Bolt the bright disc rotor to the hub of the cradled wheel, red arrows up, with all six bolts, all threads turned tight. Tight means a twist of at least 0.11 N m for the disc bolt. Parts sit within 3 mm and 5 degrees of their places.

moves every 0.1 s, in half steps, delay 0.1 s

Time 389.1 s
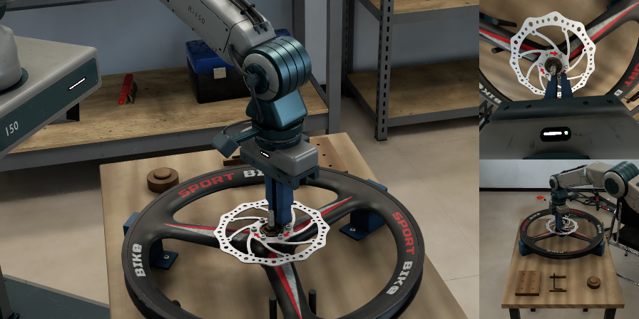C530 R510666486500600501440499580006e448578540

R500500500500538503500
R499500501501514501510
R499500501500502500506
hold
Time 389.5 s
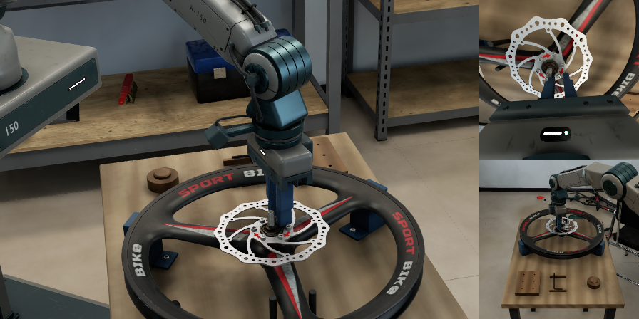C530 R510666486500600501460499592016e450579541

hold
R500498500500498500500
R503492500500490500500
R504486502500478500500
R506488500500454500500
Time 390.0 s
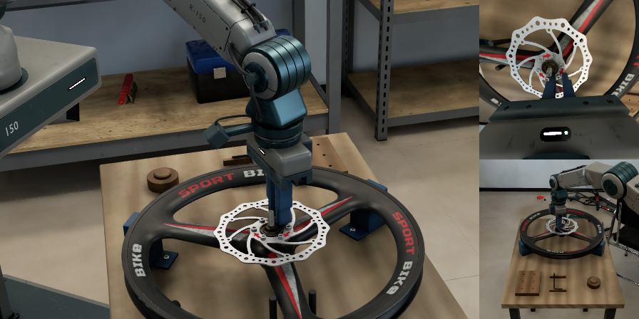C530 R510665486500600501457499590012e449578541

R506494497499432499500
R507498496499414499500
R509498498500404500500
R509498498500400500500
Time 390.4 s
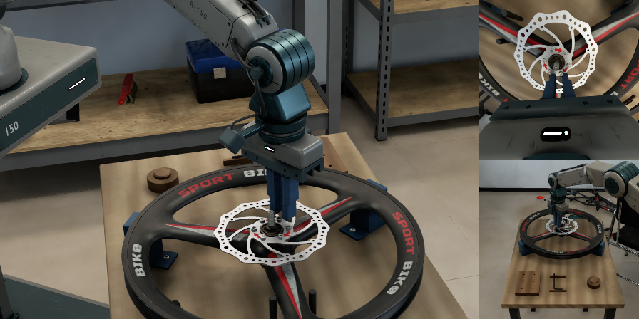C530 R511664486500600500422500563012e448578540

R507500496500400500500
R507498496500400497500
R504500496500400497500
R503500495500400500500
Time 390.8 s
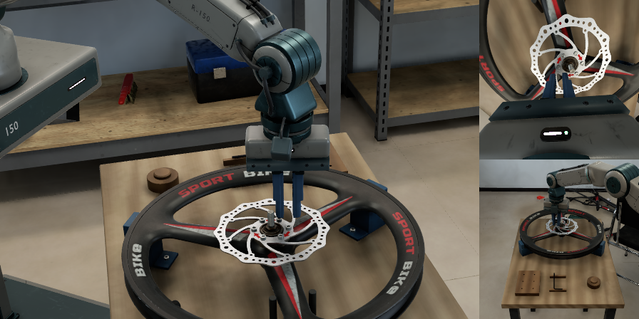C530 R513664485500600500400500495012e447580536

R502500493500400500500
R503500495500400500500
R500500492500400500500
R500502492501400499500
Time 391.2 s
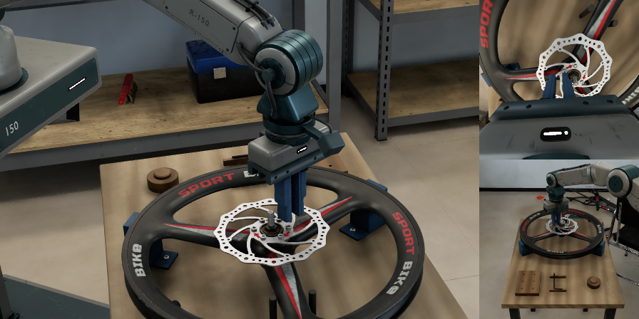C530 R514663484500600500429500429012e445582533

R499502493501400499500
R498502491499400499500
R498500491499402499500
R498502491500412500500
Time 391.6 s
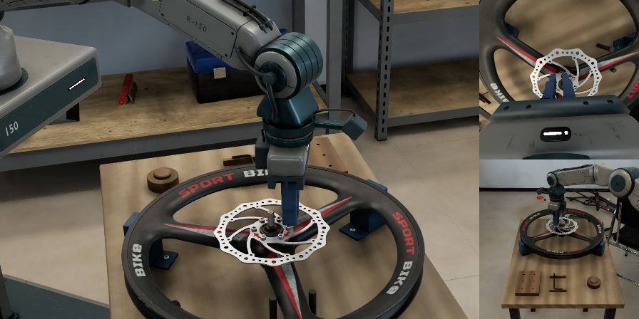C530 R514664482500600500494500400012e443584530

R499502493500424500500
R499502496500444500500
R499498496500462500500
R500500500500480500500
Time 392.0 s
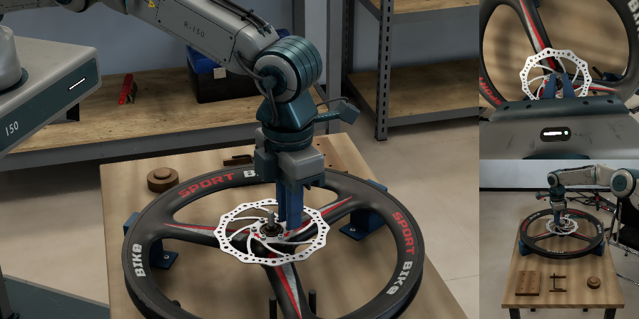C530 R513664481500600500548500412012e442586527

hold
hold
hold
hold
hold
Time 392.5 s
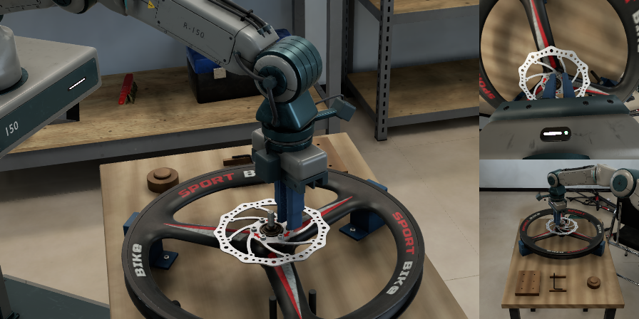C530 R513664481500600500555500417012e442586527

hold
R499502499
R500506497
R499508499
R500508500
hold
